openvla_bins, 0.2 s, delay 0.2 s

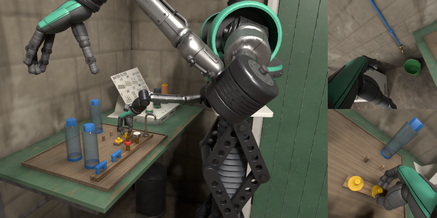R -190 119 1274, -2 95 30, -83 -18 52, 20, tips 15 29 124, 24 64 125, 6 64 125, -10 40 66, -21 39 59. L -204 -87 534, -1 95 30, 100 3 -7, 96, tips 15 12 123, 21 -106 124, 4 -106 125, -13 -107 122, -28 -104 102. Base. Camera 542, 1 -95 -30

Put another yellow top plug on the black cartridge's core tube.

128 128 128 128 128 128 23 128 131 128 128 126 128 128 126 128 128 128 128 128 128 128 128 128 128 128 128 128 255 128 128 128 128 128 128 128 128 128 128 128 128 128 128 128 128 128 128
